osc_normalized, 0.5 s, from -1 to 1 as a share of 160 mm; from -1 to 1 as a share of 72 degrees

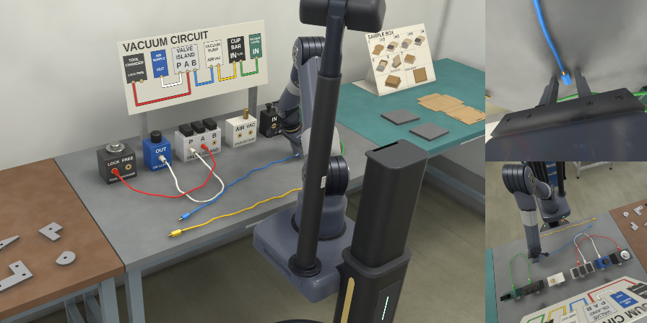R 471 -262 879, -2 -34 -94, 100 -6 0, 34. Base. Camera -819 902 1867, 70 -49 -52, -56 -83 4

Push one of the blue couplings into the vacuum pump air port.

[0.003, 0.001, -0.011, 0.000, 0.000, 0.000, 1.00, 0.000, 0.000, 0.000]
